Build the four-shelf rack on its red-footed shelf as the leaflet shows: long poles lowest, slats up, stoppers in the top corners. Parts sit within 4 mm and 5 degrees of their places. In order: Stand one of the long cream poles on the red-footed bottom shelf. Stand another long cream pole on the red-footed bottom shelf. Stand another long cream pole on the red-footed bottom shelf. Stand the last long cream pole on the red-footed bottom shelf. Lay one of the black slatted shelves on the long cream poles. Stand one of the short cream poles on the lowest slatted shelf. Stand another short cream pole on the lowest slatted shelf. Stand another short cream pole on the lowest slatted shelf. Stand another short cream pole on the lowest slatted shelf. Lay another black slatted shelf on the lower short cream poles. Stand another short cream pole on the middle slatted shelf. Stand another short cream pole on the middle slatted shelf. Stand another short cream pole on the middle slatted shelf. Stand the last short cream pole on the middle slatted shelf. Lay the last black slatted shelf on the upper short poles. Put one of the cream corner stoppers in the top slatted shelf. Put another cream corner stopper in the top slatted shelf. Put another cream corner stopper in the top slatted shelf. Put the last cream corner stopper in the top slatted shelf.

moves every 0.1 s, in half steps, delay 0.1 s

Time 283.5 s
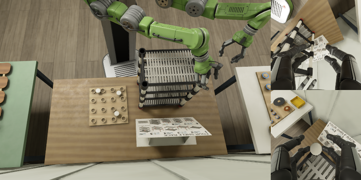C570 R591695331545579458432500426066t518459647i518541647m482524643r482477643e498663397 L629706373472588462580500440052t518534647i518466647m482466647r482534647e581673432

R497476503m500506501r500494501
R493462502500500500500m500509502r500491502
R483460503m500514503r500486503
R469464504m500514503r500486503
R438466505
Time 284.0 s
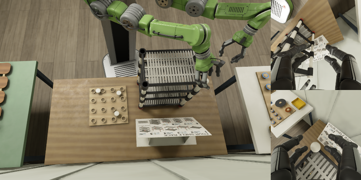C570 R588687331545579459433500426069t519457647i518543647m482537646r482463646e497661397 L629706374472588462580500440052t518534647i518466647m482466647r482534647e581673432

R412464506500502500500t500503500i500497500m500496501r500504501
R393468506500504500500t500505500i500495500m500495500r500505500
R387474509500508500500
R384484509500512500500t500505500i500495500m500496500r500504500
R386492511501514501500t500505500i500495500
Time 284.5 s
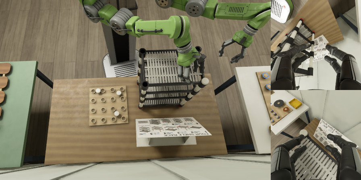C570 R563680333545578456429500429060t518462647i518538647m482535647r482465647e482672400 L629706373472588462580500440052t518534647i518466647m482466647r482534647e581673432

R387500512500518503500t500501500i500499500m500499500r500501500
R387506512500520503500t500508499i500488498m500489498r500511498
R386514514500520503500t500502500i500497500m500499500r500501500
R386520514500522500500t500507499i500491499m500491499r500509499
R387526515500524500500t500498500i500503501m500504501r500495501
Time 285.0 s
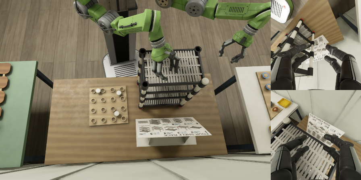C570 R537682336538577449420500440046t518468646i518530646m482529646r482471646e469680406 L629706374472588462580500440052t518534647i518466647m482466647r482534647e581673432

R389532514501526501500
R393536515500526503500
R393542515500526503500i500502500m500503500
R397546516500528503500r500499500
R397552516501528501500
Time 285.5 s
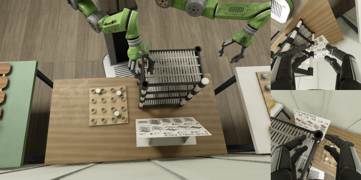C570 R506692340525577441408500461050t518467646i518533647m482533647r482467647e449693420 L629706374472588462580500440052t518534647i518466647m482466647r482534647e581673432

R400558516500528500500
R400562516499530501500
R404566517500530503500
R409568516501530501500
R411572516501530501500
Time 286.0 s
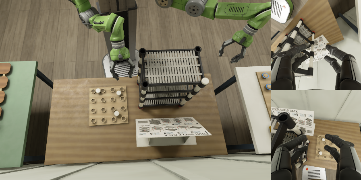C570 R482708344510577437401501485050t518467646i518533647m482533647r482467647e435702434 L629706374472588462580500440052t518534647i518466647m482466647r482534647e581673432

R416574517501530501500
R417578518501528501500
R421580517501528501500
R424584517501528501500
R428586515501526501500
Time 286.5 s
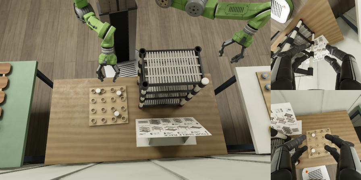C570 R461728348494578438401500511050t518467646i518533647m482533647r482467647e426707448 L629706374472588462580500440052t518534647i518466647m482466647r482534647e581673432

R431588515500526500500
R435592516500524500500
R440594515500524500500
R442596515501522501500
R448598514501522501500
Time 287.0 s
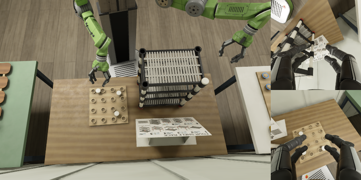C570 R446750351482578441405500530050t518467646i518533647m482533647r482467647e423709456 L629706374472588462580500440052t518534647i518466647m482466647r482534647e581673432

R454602511500520500500
R459604511500518500500
R464606510500516500500
R472606509500514500500
R479602508500512500500
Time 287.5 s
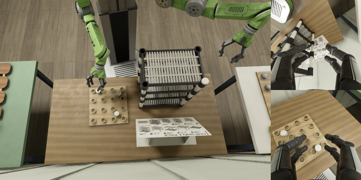C570 R435777354472579445411500545050t518467646i518533647m482533647r482467647e424713459 L629706374472588462580500440052t518534647i518466647m482466647r482534647e581673432

R487582505
R492560503
R497530503
hold
hold
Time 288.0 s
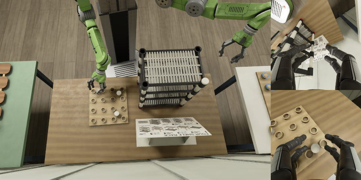C570 R433793355469579447413499549050t518467646i518533647m482533647r482467647e426717456 L629706374472588462580500440052t518534647i518466647m482466647r482534647e581673432

hold
R497500500
Ri500499500r500501500
R499512499t500501500i500498500m500498500r500502500
R500528500500500497500t500508499i500488498m500488498r500512498
R500540500t500502500i500498500m500497500r500503500
R499540501t500506499i500491498m500491498r500509498
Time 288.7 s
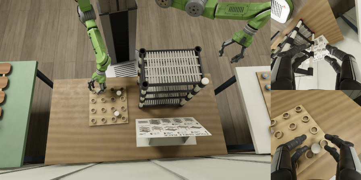C570 R433796355470579447413500549046t518469646i518530646m482530646r482470647e426717455 L629706374472588462580500440052t518534647i518466647m482466647r482534647e581673432

R499530501t500498501i500504501m500504501r500496501
R499518501t500499501i500501501m500501501r500499501
Rt500504501i500497501m500498501r500503501
R497502500t500505500i500495500r500505500
Rt500505500i500495500m500495500r500505500
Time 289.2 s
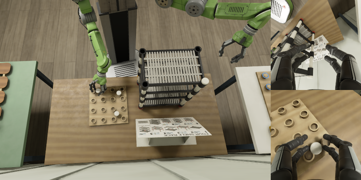C570 R433803355470579447413500549037t518473647i518526647m482526647r482474647e427718453 L629706374472588462580500440052t518534647i518466647m482466647r482534647e581673432

Rt500505500i500495500m500499500r500502500
Rt500501500i500499500m500498500
Rt500509497i500487496m500486496r500514496
Rt500517493i500475489m500472489r500528489
Rt500523489i500468483m500465483r500536482
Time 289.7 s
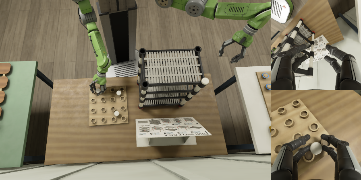C570 R433803354470579447413500549019t518481645i518516645m482523647r482477647e428719452 L629706374472588462580500440052t518534647i518466647m482466647r482534647e581673432

Rt500514493i500479489m500468485r500533484
R500500500t500489505i500517507m500496500r500503500
Ri500518508
Rm500495500r500504500
Rm500493500
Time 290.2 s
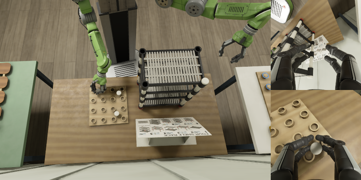C570 R433803354470579447413500549011t518484645i518512644m482524647r482477647e428719452 L629706374472588462580500440052t518534647i518466647m482466647r482534647e581673432

Ri500502501r500506500
R497496500m500491499r500507499
R497476500m500491498r500508498
R500450500m500490498r500509498
R504418498m500490497r500510497
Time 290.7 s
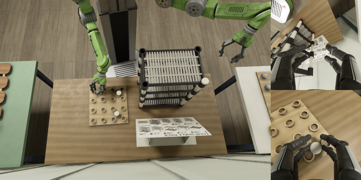C570 R433800354471579447413500549023t518480646i518519647m482523648r482476648e427718454 L629706373472588462580500440052t518534647i518466647m482466647r482534647e581673432

R510398493499498501500m500489497r500510497
R518388487499492501500m500489496r500511497
R525388485501488501500m500488496r500512496
R529390483501484501500r500513496
R533392482500482500500m500487496
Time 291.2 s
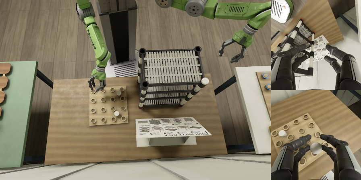C570 R438773352473579445410500543023t518480646i518519647m482523648r482477648e425713457 L629706374472588462580500440052t518534647i518466647m482466647r482534647e581673432

R539394482500480500500m500487495r500514496
R543394483500478500500m500486495r500514495
R548396484500478500500r500515495
R552398486500476500500m500485495r500516495
R555400488500474500500r500516495
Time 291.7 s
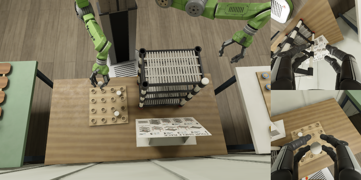C570 R448748347483579441404500527023t518480646i518519647m482523647r482477647e425710453 L629706374472588462580500440052t518534647i518466647m482466647r482534647e581673432

R558402488500474500500m500484494r500517494
R561404491501474499500m500483494
R565406492501472499500r500518494
R569410496500470500500m500482494
R573414498499470499500r500519493
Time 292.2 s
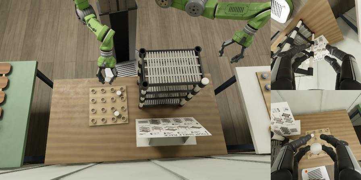C570 R467721344499579439400500501023t518480646i518519647m482523647r482477647e431705440 L629706374472588462580500440052t518534647i518466647m482466647r482534647e581673432

R576418500500470497500m500481493
R579420503501470499500r500520493
R584424507500470500500m500480493
R587428510500470500500r500521492
R590434513500468497500m500479492
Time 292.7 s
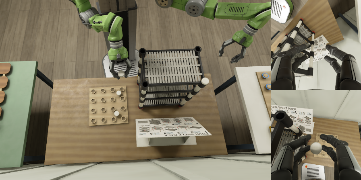C570 R489700344515579440403499475023t518480646i518519647m482523647r482477647e441697427 L629706374472588462580500441052t518534647i518466647m482466647r482534647e581673432

R592438515500468497500m500478492r500522492
R594444520500470497500
R597448522501470499500m500477492r500523492e557472463
R600456525499470499500m500477491r500523491e561476467
R601462526499470499500m500476491r500524491e560478471
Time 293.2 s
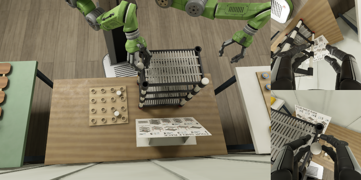C570 R512687348529579446412500452023t518480646i518519647m482523647r482478647e452690420 L629706374472588462580500441052t518534647i518466647m482466647r482534647e581673432

R602468532500472497500
R602474535500472497500m500475490r500525490
R603480539500472497500
R603486539500474497500m500474490r500526490
R603492542500476497500
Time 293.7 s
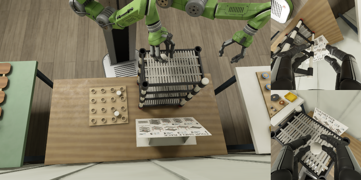C570 R540679356542579455427499432023t518480646i518519647m482523647r482478647e467683415 L629706373472588462580500441052t518534647i518466647m482466647r482534647e581673432

R603498545500476497500m500473489
R603504548500478497500r500527489
R601512548500480497500m500472489
R598518551500482497500r500528489
R594522552500484497500m500471488
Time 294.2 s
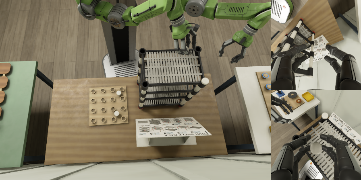C570 R568679368550579465442500418023t518480646i518519647m482522647r482478647e481677415 L629706373472588462580500441052t518534647i518466647m482466647r482534647e581673432

R584526548500486497500r500529488
R569530540
R542528525500496497500m500470488r500530488
R517524514r500530487
Rm500469487
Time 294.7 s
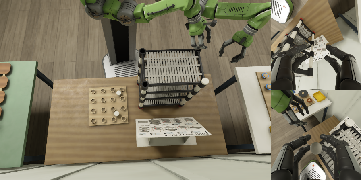C570 R588685379553579470450500413023t518480646i518519647m482522647r482478647e491675418 L629706374472588462580500441052t518534647i518466647m482466647r482534647e581673432

Rr500531487
hold
Rm500468486r500532486
hold
R499502501m500467486
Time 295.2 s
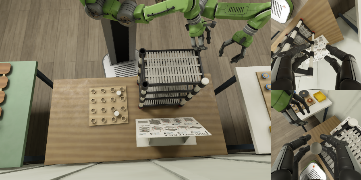C570 R589687379554579470451500413023t518480646i518519647m482522647r482478647e491677418 L629706373472588462580500440052t518534647i518466647m482466647r482534647e581673432

R499508501r500533485
R497516503m500467485
R497524503m500466485r500534485
R496528502
R496528502m500465484r500535484
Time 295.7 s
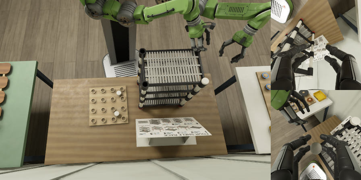C570 R589690379554579470451500413023t518480646i518519647m482522647r482478647e491678418 L629706374472588462580500440052t518534647i518466647m482466647r482534647e581673432

R497518503
R497506503
Rm500465483r500536483
Rm500464483
Rt500499500i500502500m500465483r500535483
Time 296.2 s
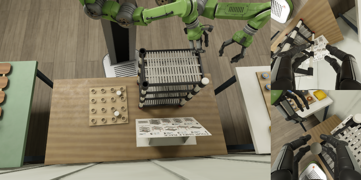C570 R589694379554579470451500413023t518480646i518519647m482522647r482478647e490681418 L629706374472588462580500440052t518534647i518466647m482466647r482534647e581673432

R497502500499500501500t500493500i500507500m500470485r500530485
Rt500488501i500513500m500477488r500524488
R497502503t500484500i500517500m500484490r500517490
Rt500483500i500518500m500492494r500509494
Rm500495496r500505496
Rt500493500m500499498r500501498
